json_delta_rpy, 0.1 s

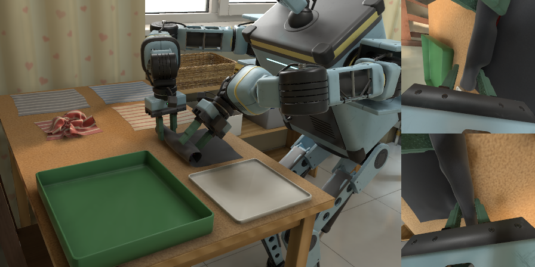R 516 -117 26, -6 1 -100, 100 -1 -6, 30. L 511 3 40, 74 0 -67, -67 1 -74, 43. Base. Camera 1028 847 506, -50 -77 -40, -85 53 5

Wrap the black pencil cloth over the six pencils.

{"right": {"grip": 0.26}, "left": {"position": {"x": -0.9, "y": 0.1, "z": 0.3}, "rotation": {"roll": -0.1, "pitch": 2.8, "yaw": 0.0}}}
